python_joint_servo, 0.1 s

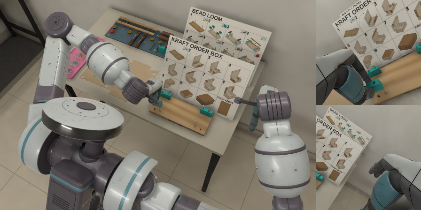R joints 120 90 -41 120 -87 94 -150, 545 -478 1127, 0 1 -100, 100 0 0, 119, tips 21 -14 152, 30 130 154, 6 130 155. L joints 146 27 -93 138 71 -98 115, 536 -36 921, 1 0 -100, -100 -10 -1, 2, tips 21 -42 153, 24 -72 155, 9 -56 79. Torso joints 252. Base. Camera -93 -442 2068, 45 28 -85, 47 -88 -5
right.servo_j([2.099, 1.575, -0.719, 2.096, -1.523, 1.637, -2.614])
right.gripper.move(0.119)
right.move_thumb(0.021, -0.014, 0.152)
right.move_index(0.030, 0.130, 0.154)
right.move_middle(0.006, 0.130, 0.155)
left.servo_j([2.544, 0.479, -1.625, 2.404, 1.232, -1.706, 1.999])
left.gripper.move(0.002)
left.move_thumb(0.021, -0.042, 0.153)
left.move_index(0.024, -0.072, 0.155)
left.move_middle(0.009, -0.056, 0.079)
torso.move(0.252)
base.move(0.000, 0.000, 0.000)

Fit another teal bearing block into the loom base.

right.servo_j([2.099, 1.576, -0.720, 2.095, -1.523, 1.636, -2.615])
left.servo_j([2.536, 0.477, -1.631, 2.406, 1.221, -1.705, 2.003])
left.gripper.move(0.000)
left.move_thumb(0.024, -0.059, 0.147)
left.move_index(0.027, -0.055, 0.149)
